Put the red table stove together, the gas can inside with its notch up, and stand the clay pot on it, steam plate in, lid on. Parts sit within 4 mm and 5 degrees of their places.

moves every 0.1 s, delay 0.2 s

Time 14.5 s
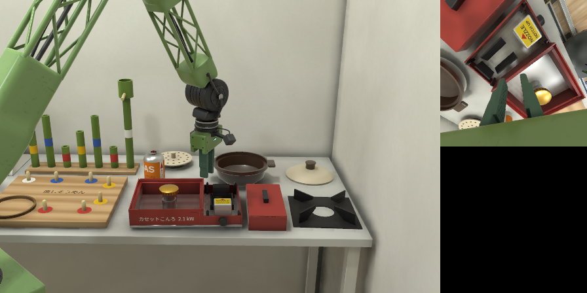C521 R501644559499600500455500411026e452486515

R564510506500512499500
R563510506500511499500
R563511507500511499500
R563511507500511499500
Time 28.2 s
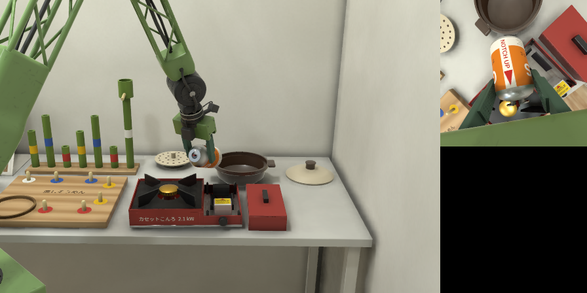C521 R490634571515595529588501452065e438476509

R505501496503495498500
R505501496504495498500
R505501496504494498500
R506502496505493498500
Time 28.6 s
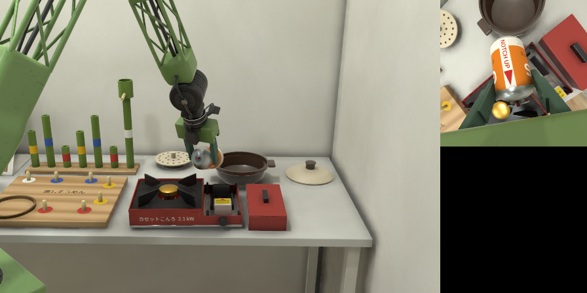C521 R493635569515593535591501459065e440476507

R506503496505492499500
R508504494506491498500
R509506493507490498500
R513510490510487498500
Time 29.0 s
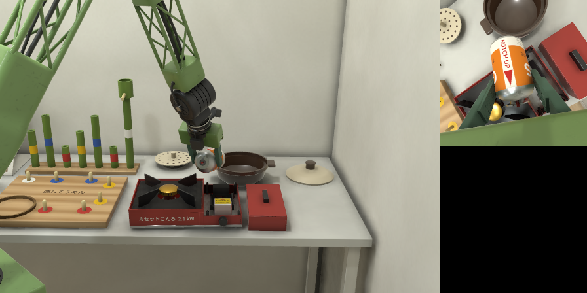C521 R495636567513590543595501470065e446478504

R517516486512483498500
R518519483513482498500
R514519487510487499500
R509517491506492500500
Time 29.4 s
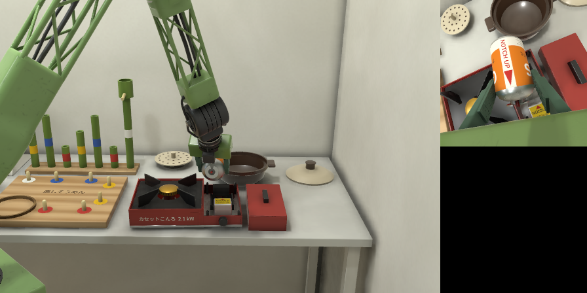C521 R501641562504581558600501491065e462485500

R504511496
R501505498
R499501500
hold
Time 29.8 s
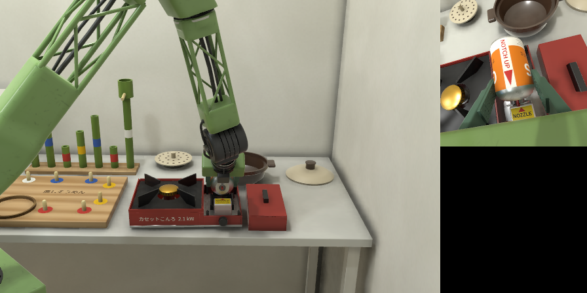C521 R505648559498577564600501502065e470491499

hold
R500501500
R500506500501499500500
R499512500
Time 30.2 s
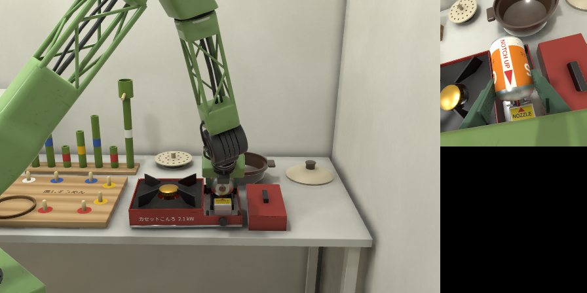C521 R505648559498577564600501502065e471491499

R499518500
R499520500
R500518500
R500512500
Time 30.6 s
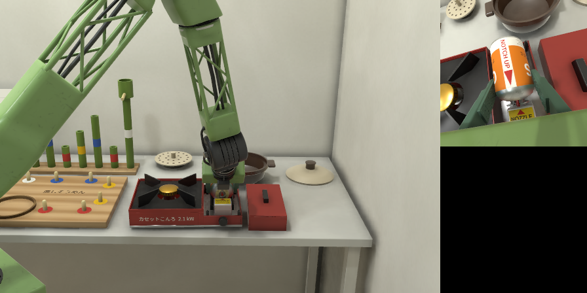C521 R504654559498576565600501503065e476497502

R500506499
R500504500500500500510
R500502500500500500505
hold
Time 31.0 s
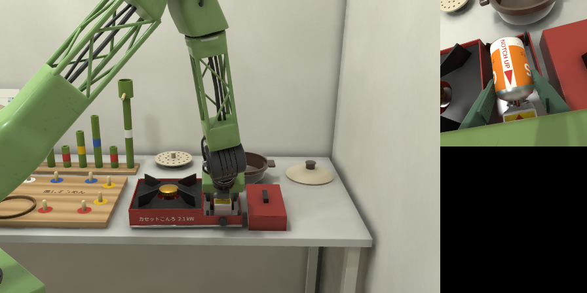C521 R504659559498576565600501502065e479500503

hold
hold
hold
R500493498
R500485495
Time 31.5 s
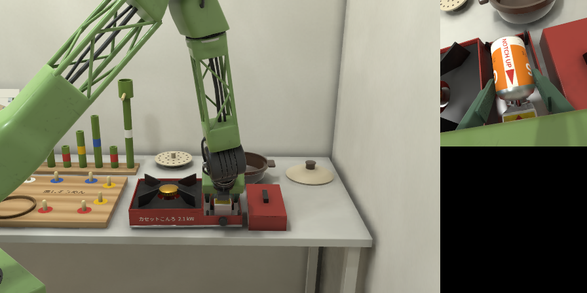C521 R504660559498576565600501502070e479500503

R500473490497500500500
R502467487494500500461
R508474489490501500500
R516489495487501500500
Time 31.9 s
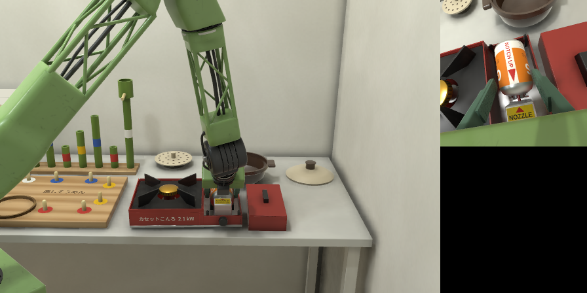C521 R504651556498578562600501502070e471491497

R519497499486500500500
R518499499487500499500
R518502500488501499500
R517503501489501500500
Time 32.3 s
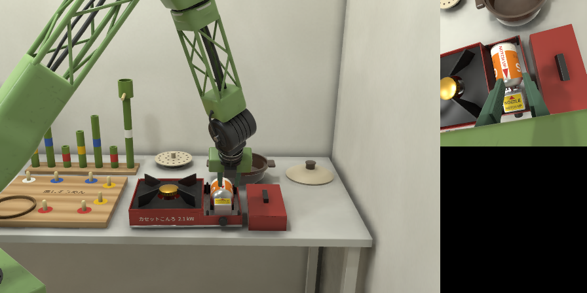C521 R511646553498588547600501502031e466487498

R517502500489501500500
R516502500489501499500
R516501500489501499500
R517501500488501500500
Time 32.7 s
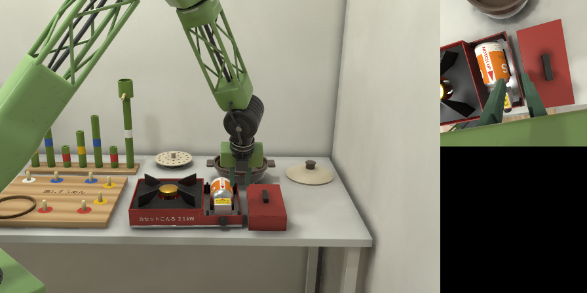C521 R519647553499595531600501500031e466489502

R521502500487501500500
R525502501486500500500
R526503501487500499500
R521507501490501499500
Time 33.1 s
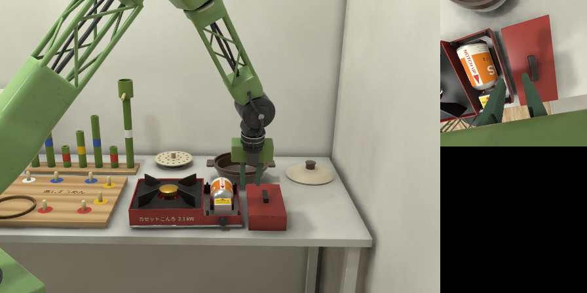C521 R527647554499599513600501499031e469494508

R514511500494501500500
R508509500497500500500
R502505500
hold
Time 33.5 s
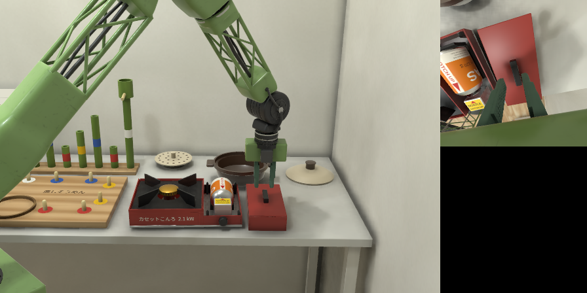C521 R535651554499600501600501498031e473500512

hold
hold
R500505500
R500511500
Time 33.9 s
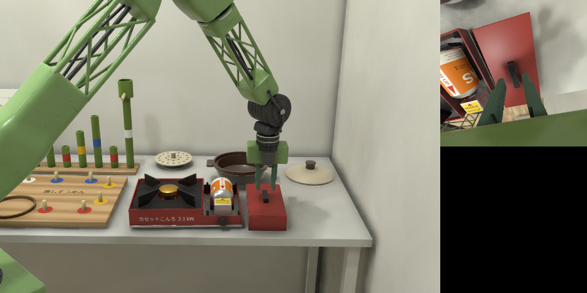C521 R535651554500600500600500499031e473500512

R500515500500501499500
R500515500
R500511501
R500507501
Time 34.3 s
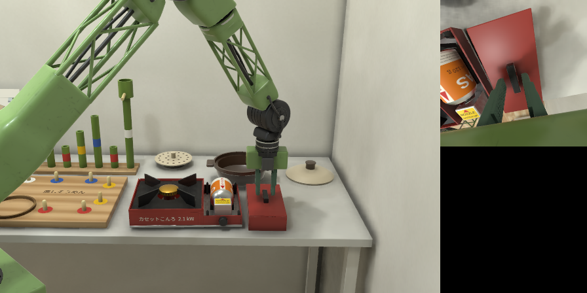C521 R535657554501600500600499498031e476503514

R500502500
hold
R500500500500500500469
hold
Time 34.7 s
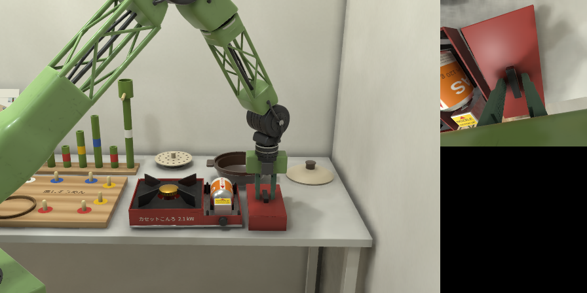C521 R535659554501600500600499498031e477504515

hold
hold
hold
hold
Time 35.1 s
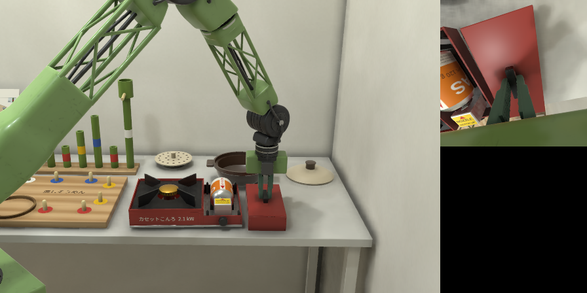C521 R535659554501600500600499498014e477504515

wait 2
R500493500
R500485500
R500473500
R498463500
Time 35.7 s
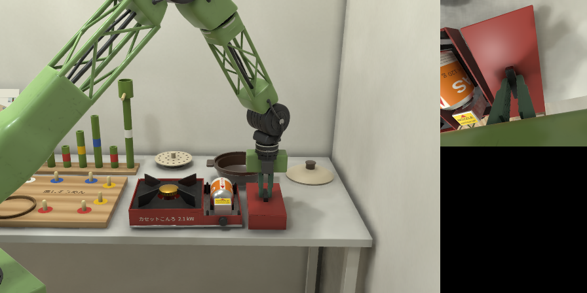C521 R535656554501600500600499498014e475502514

R489456500500499500500
R478457501500498500500
R462472503500498500500
R451487504500498501500
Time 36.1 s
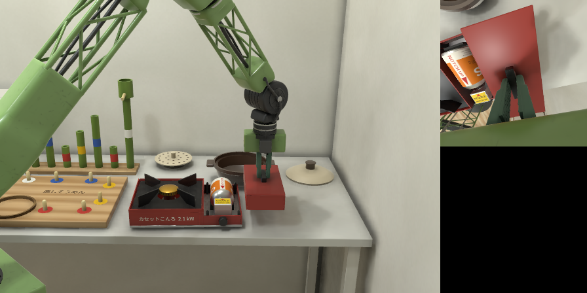C521 R531638554501600500600499499014e465491509

R449495504
R454498503500499500500
R467503502
R482507501
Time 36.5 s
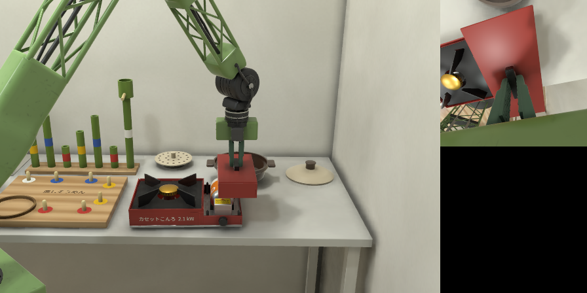C521 R509635556501600501600499501014e451483509

R493507501
R498504501
R500501500
hold
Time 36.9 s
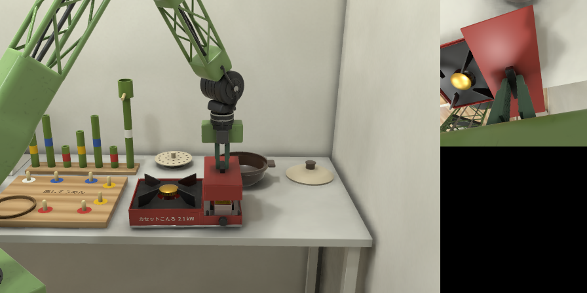C521 R505637557501600500600499501014e450483510

hold
hold
R500506500499500501500
R500513501499499501500
R501519501
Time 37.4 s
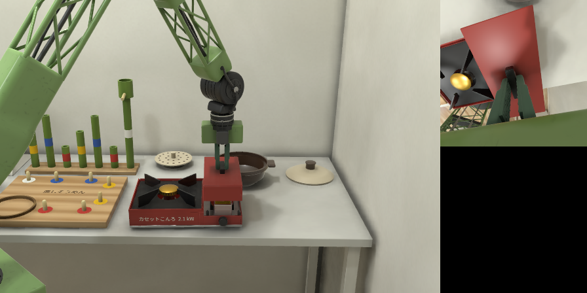C521 R504638556500600500600500501014e451483511

R500520500
R500517500
R500511500
R500506500
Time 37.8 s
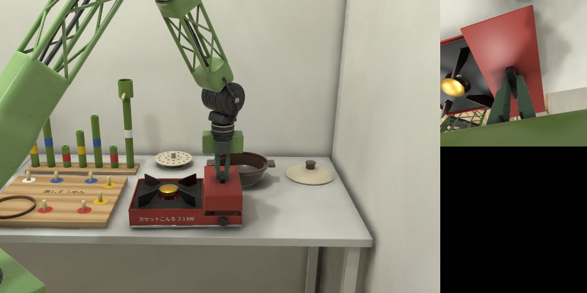C521 R505647557500600500600500502014e455488515

R500505500500500500515
hold
R500500500
hold
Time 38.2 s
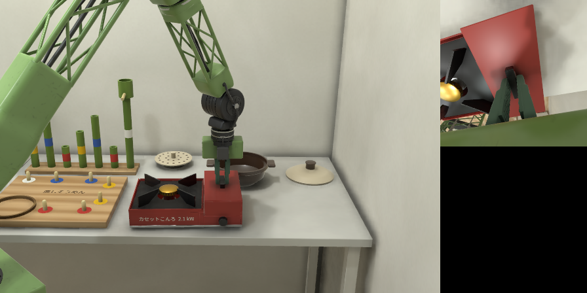C521 R505649557500600500600500502024e456489516

hold
hold
R500493500
R502486502500501501511
R509483510500507503500
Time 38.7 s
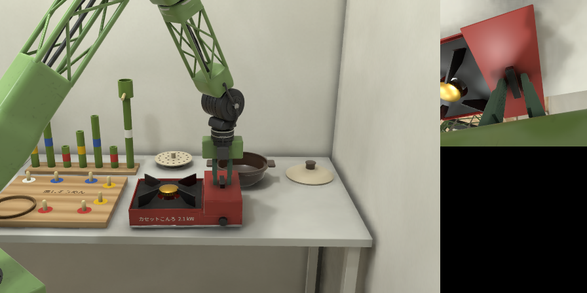C521 R505648557500600500600500502029e456488515

R519487521500514507500
R529494532501522511500
R536500540503528513500
R539504544505532514500
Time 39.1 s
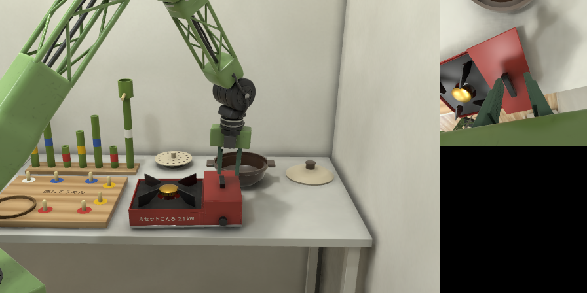C521 R512642565490599501598510482040e460492516

R540503545507532514500
R540504546508529512500
R538507544508525509500
R524513532506516505500
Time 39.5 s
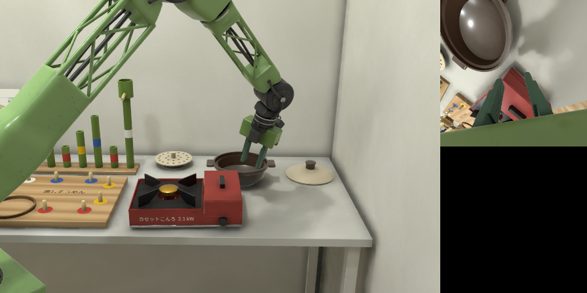C521 R530643585474595518576531443040e476507521

R509518520503507502500
R501514511
R500509504
hold
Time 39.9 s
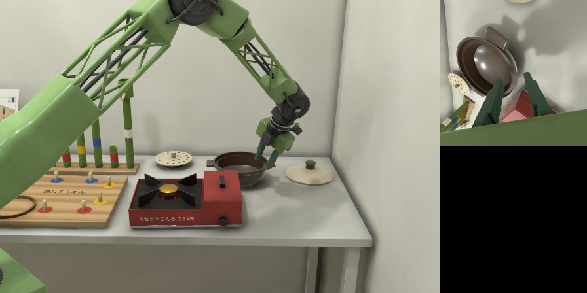C521 R536649595473593526565538434040e482516525

hold
hold
hold
R498505502
R497511503
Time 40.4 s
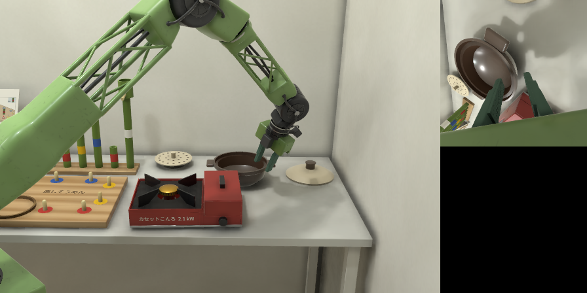C521 R536650595473593527565538434040e482517526

R495517505
R494520506
R494521507
R496518505
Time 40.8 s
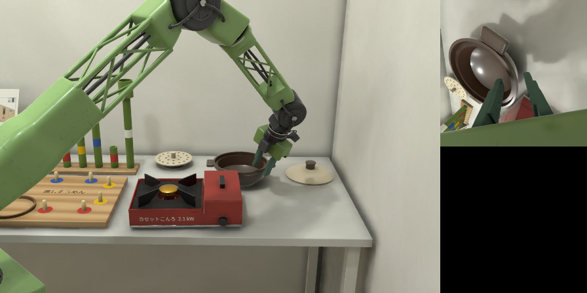C521 R534656597473593527565538434040e483520529

R497511503
R498506502
R499503501
hold
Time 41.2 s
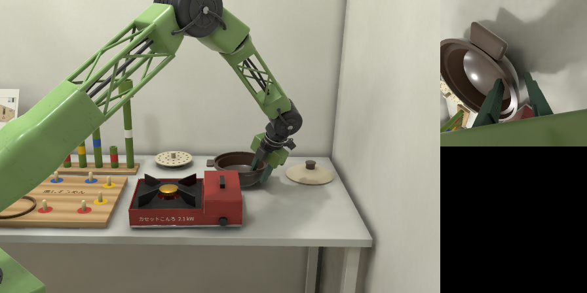C521 R533662599473593527565538434040e484523531

R500500500500500500460
hold
hold
hold
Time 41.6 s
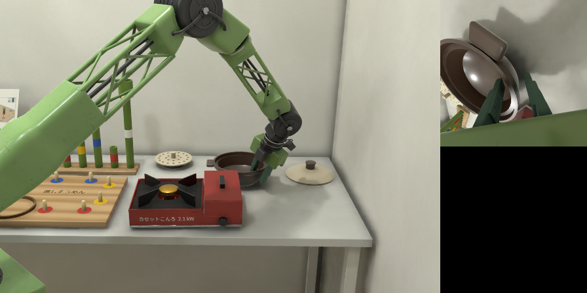C521 R533662599473593527565538434028e484523531

hold
hold
hold
hold
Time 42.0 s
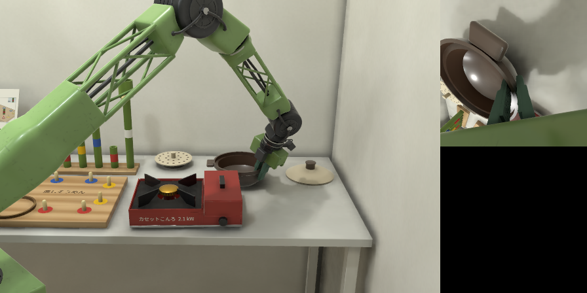C521 R533662599473592527565538434012e484523531

R500493500
R500483500
R499464500501500500500
R499448499502500501500
R495440495
R489444488
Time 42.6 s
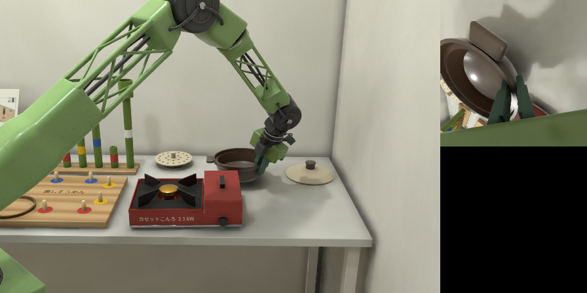C521 R533652599474593526565536434013e479515528

R475461474501499501500
R463480462
R457491456
R456495454501499502500
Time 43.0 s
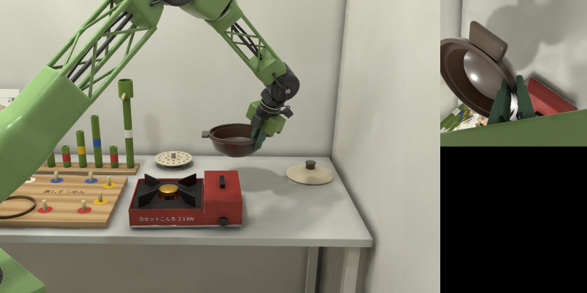C521 R525633591474593526566537434013e468499518

R456496454
R456497454
R455497454
R456497455501499502500
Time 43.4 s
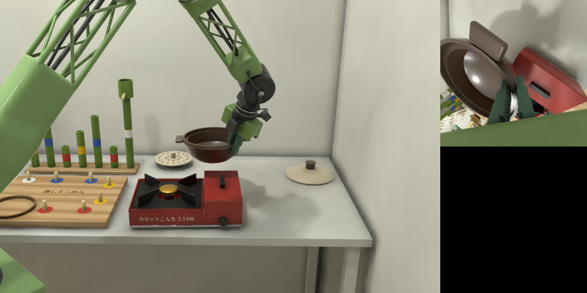C521 R505631571474593526567537435013e458486507

R457497456
R460497458
R469501468
R481505480
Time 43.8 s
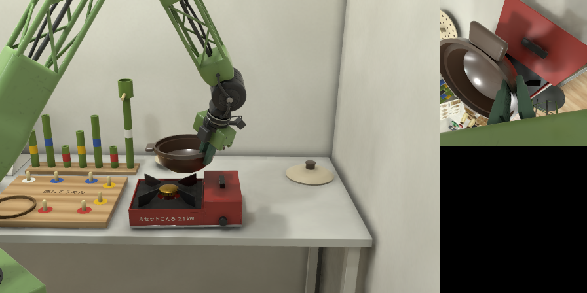C521 R486631551474593526567537436013e448476496

R491507491
R497504497
hold
hold
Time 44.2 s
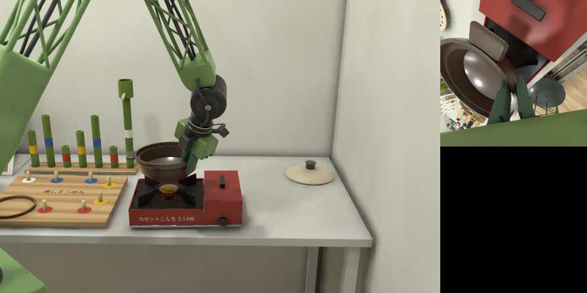C521 R479633544473593526567537436013e447475495

hold
R500505500502500502500
R499511501503499503500
R499512501
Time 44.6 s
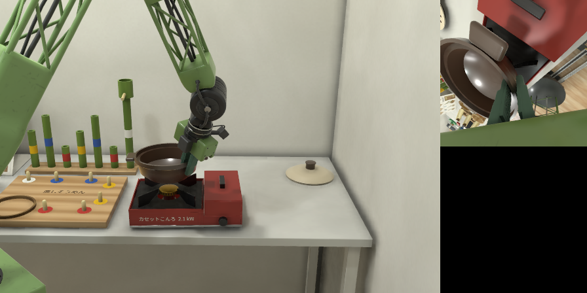C521 R479634544473593526567537436013e448476495

R499509500502500502500
R500506500
R500505500500500501519
hold
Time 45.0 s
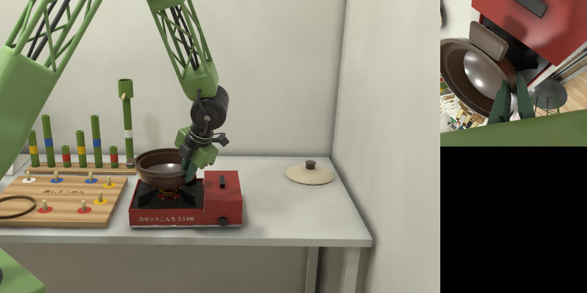C521 R478639544471592528566540437013e453479497

R500500500
hold
R500500500500500500500
hold
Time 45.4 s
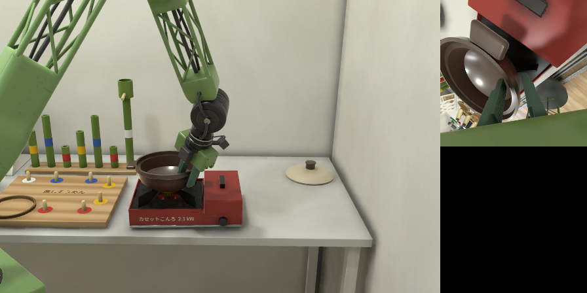C521 R479640544471592527566540437032e453479498

hold
hold
R502493498
R505483496
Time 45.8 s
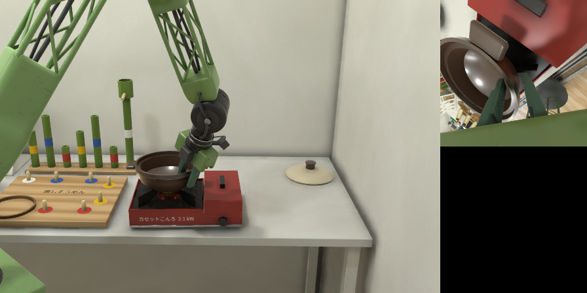C521 R479640544471592527566540437032e453479498

R507467493499500499500
R507457497499499498507
R500463518498498497500
R494479543496497497500
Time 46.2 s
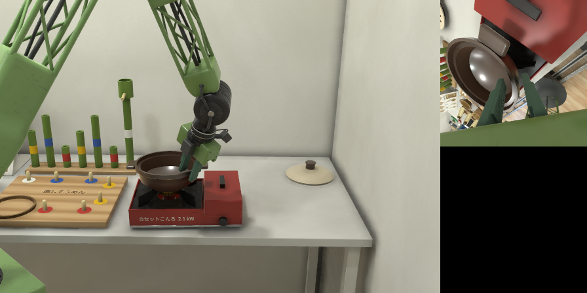C521 R481630542472592527567539436032e445472491

R490494558496496496500
R488501559496496495500
R487507561496497495500
R487510561496497495500
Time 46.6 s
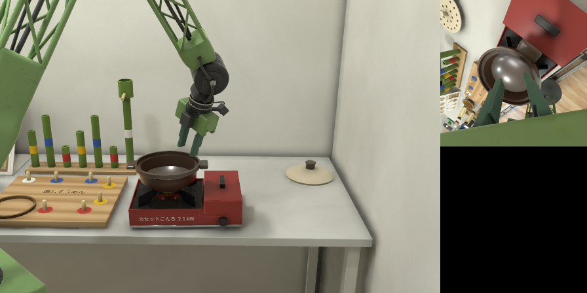C521 R478622560476595520572531438039e437473502

R488512560497496494500
R488514560497496494500
R488514560496496494500
R488514559496496494500
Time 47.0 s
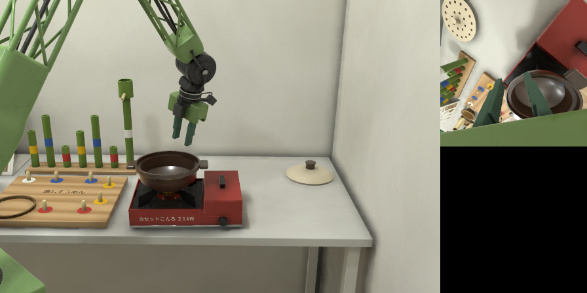C521 R473626587483598513578521441039e434480522

R488517558497496495500
R489520558497497495500
R489524557497497494500
R489528555498497495500
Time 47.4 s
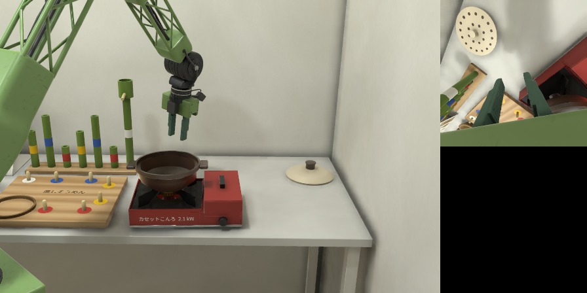C521 R468633613491599506582511444039e430492542

R490531552498497496500
R491532548499498496500
R492529535500499497500
R495523520500499499500
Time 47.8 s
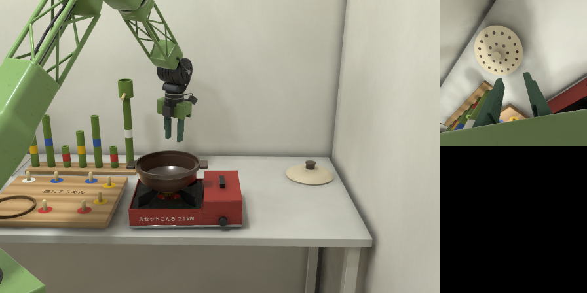C521 R463646637497600501585503448039e427507561

R499515508
R500508503
R501502500
hold
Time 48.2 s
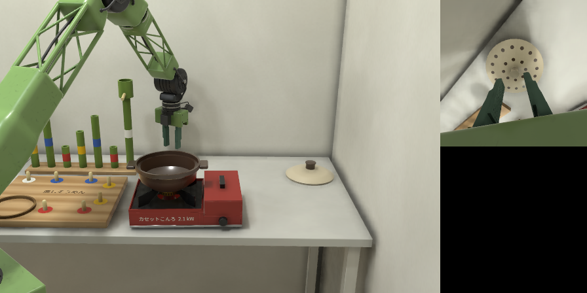C521 R462655645499600500586501449039e427514567

hold
R500500499
hold
hold
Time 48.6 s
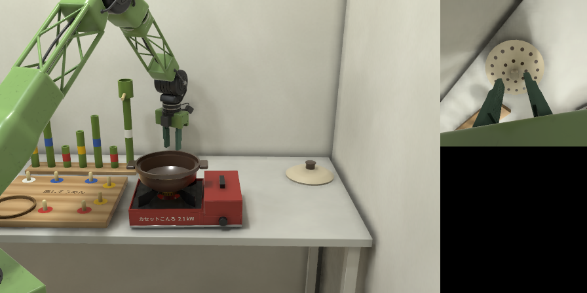C521 R462655645499600501586501449039e427514567

R500506500500500499500
R500513499499501499500
R500518499
R501518500
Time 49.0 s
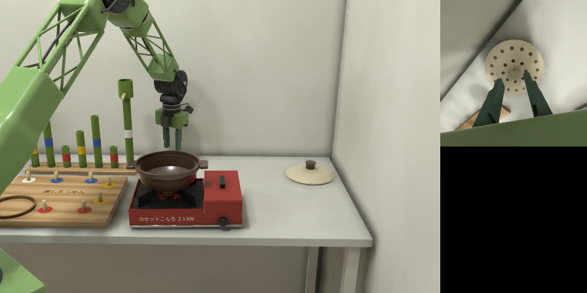C521 R462657645500600500586500449039e427515568

R501513500
R500506500
R500502500
R500501500500500500461
